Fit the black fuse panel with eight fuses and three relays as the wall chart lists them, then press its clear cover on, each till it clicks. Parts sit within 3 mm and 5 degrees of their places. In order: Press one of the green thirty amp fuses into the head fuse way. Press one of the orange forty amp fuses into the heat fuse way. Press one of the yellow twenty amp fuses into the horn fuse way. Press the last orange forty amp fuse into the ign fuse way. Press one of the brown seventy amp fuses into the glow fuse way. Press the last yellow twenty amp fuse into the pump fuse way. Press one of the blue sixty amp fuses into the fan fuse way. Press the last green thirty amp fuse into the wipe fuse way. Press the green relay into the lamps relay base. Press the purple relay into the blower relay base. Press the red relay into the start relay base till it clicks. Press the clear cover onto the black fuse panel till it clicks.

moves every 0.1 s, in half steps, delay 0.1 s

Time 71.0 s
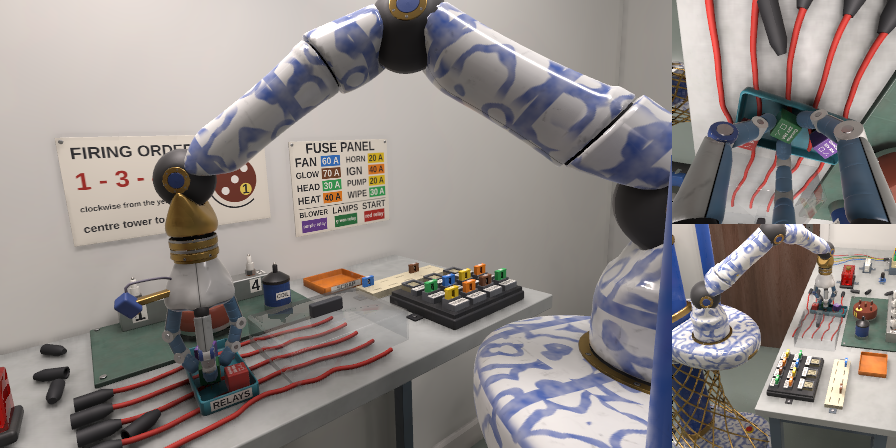C510 R452568369500600500469500595025t500482646i520511647m483509646e523466370

Rt500518490i473485484m527486484
R500486500i473487484
R500464500m526488484
R502436500t500517491
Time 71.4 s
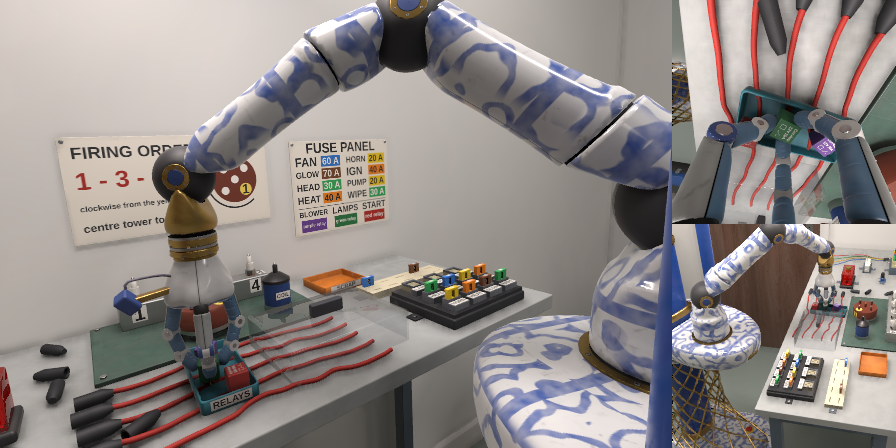C510 R452566369500600500468500595023t500483646i520510646m483508646e523466370

R504412502500498500500
R519408515500494498500
R543426537500494498500
R566452555500494500500
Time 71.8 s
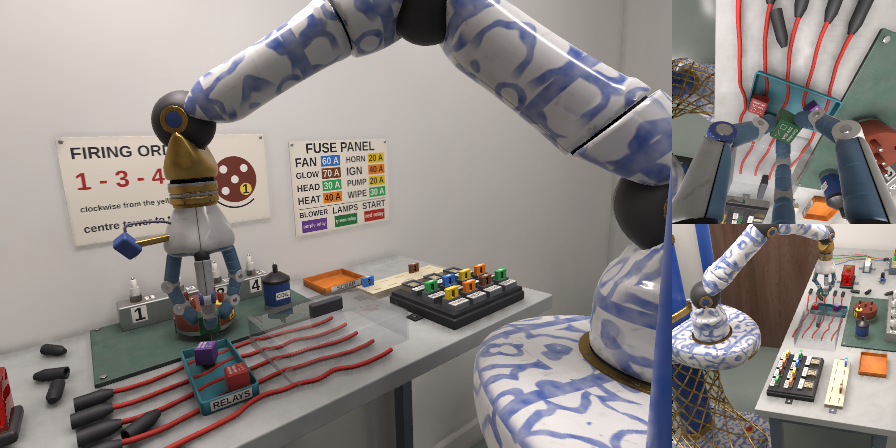C510 R456547373500600500465500594023t500483646i520510646m483508646e533457369

R583474564500494500500
R589488569498492498500i472488484
R589494573498492498500
R591496573500494498500e563474515
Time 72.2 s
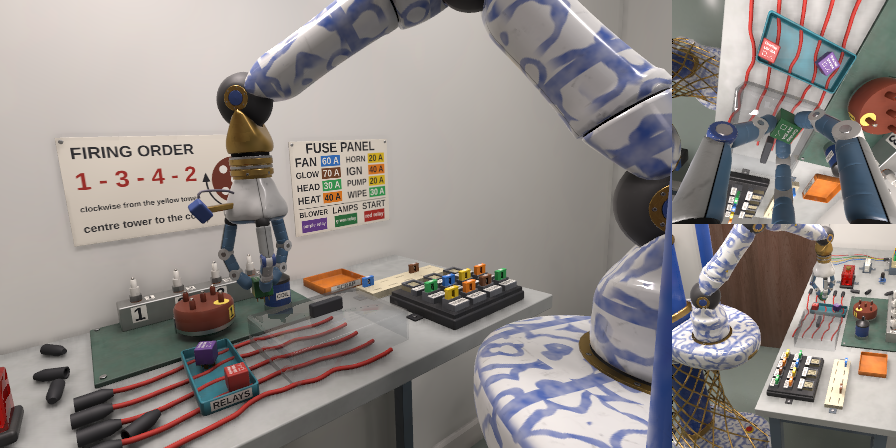C510 R474544387499600499460500592023t500483646i520511646m483508646e547448371

R593496571500494498500
R591496571500492498500m527489484
R589498571500492498500
R589500573500492498500
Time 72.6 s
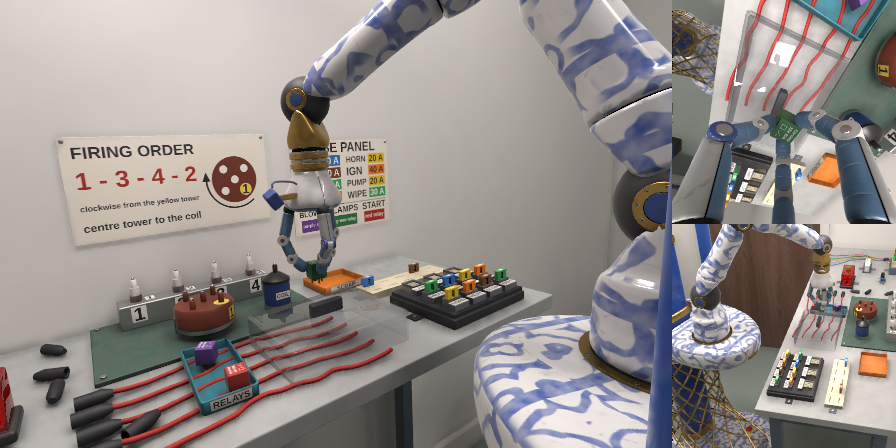C510 R493543402500600500455500590023t500483646i520511646m483509646e560443373

R591502573500494498500
R591504571498494498500
R589504571500492498500
R589506571500492500500i471488483m527489484
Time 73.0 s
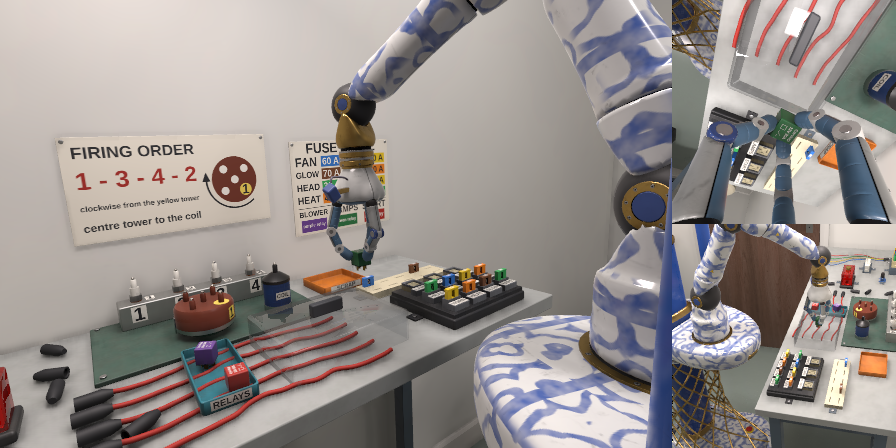C510 R513544418500600499451500587023t500483646i520511646m483509646e569442374

R589506571500494500500
R585512569500494498500
R578520562500492498500
R559532547
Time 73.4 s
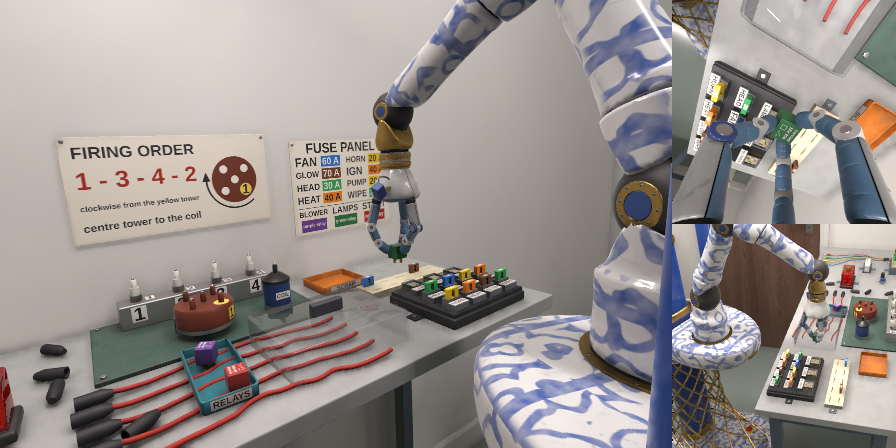C510 R531547432500600499446501584023t500483645i520511646m483509646e575443378

R530540524500496500500
R510540507t500516492i471488483m528490484
R502530500
R500520498
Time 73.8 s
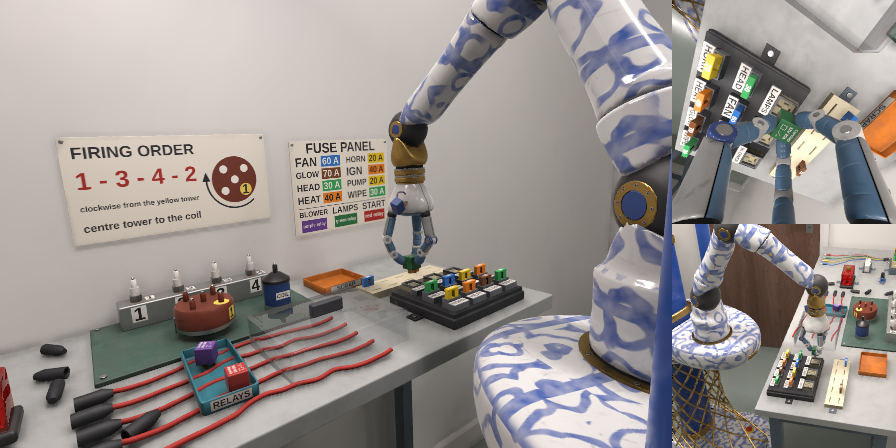C510 R535555436500600499444501583023t500483645i520511646m483509646e575445383

R498510500
R500504500
hold
hold
Rt500515492i471489483m528490484
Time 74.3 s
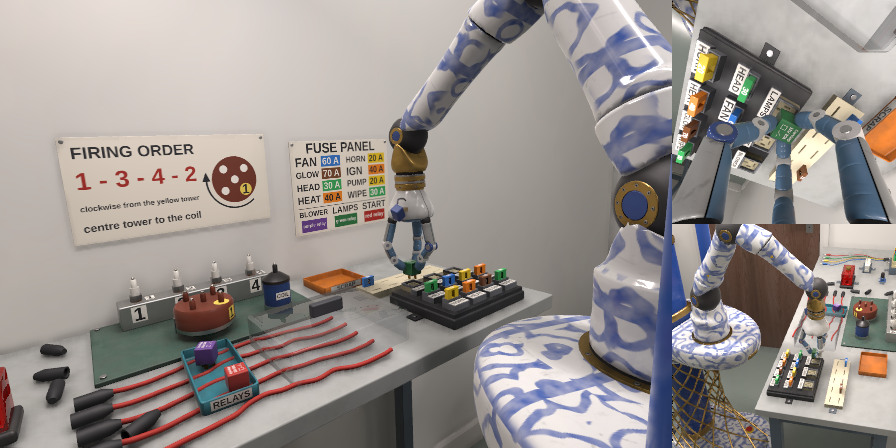C510 R535556436500600499445501583023t500483645i520511646m483509646e575446384

hold
R500504498504500500500
R502510496508500501500
R504514496508500503500
R502514498
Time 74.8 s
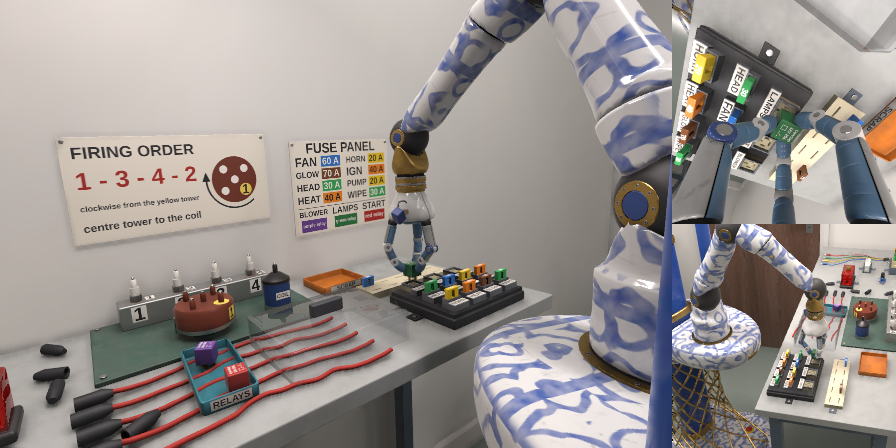C510 R535558435500600503444498583023t500483645i520511646m483509646e575445383

R502516502
R500516500e503508514
R500516500
R500520498t500514493i471489483m528491484
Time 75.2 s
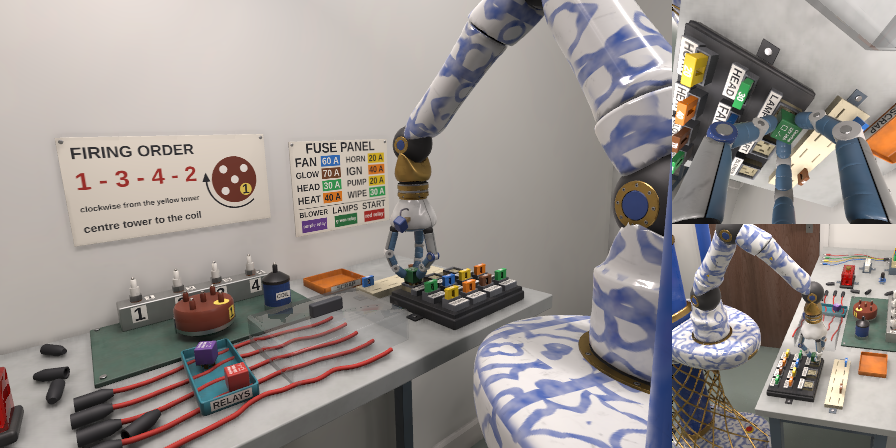C510 R535561436499600504445496583023t500484645i520511646m483509646e575446384

R500524498
R500528498
R500530498t500515492i475484485m526485484
hold
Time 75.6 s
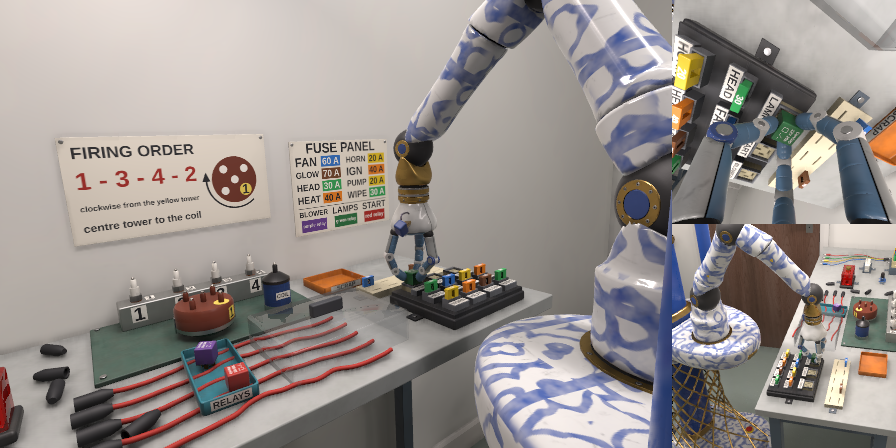C510 R536563435499600504445496583023t500484644i519512645m483510646e575447386

hold
R500512500t500512494i481489490m520489489
R498502500t500503499i493497498m507497498
R498502500t500499500i500501500m500501500
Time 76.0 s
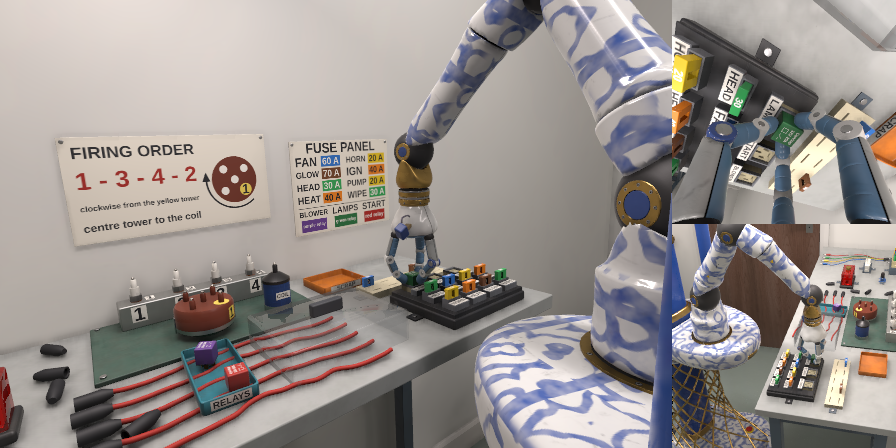C510 R536563435499600504445496583022t500484644i519510645m483508646e575447385

Rt500498500i501501500m499501500
Rt500498500i501502500m499502500
R500498502t500497500i501502500m499502500
R500476502t500493501i505504500m495504500
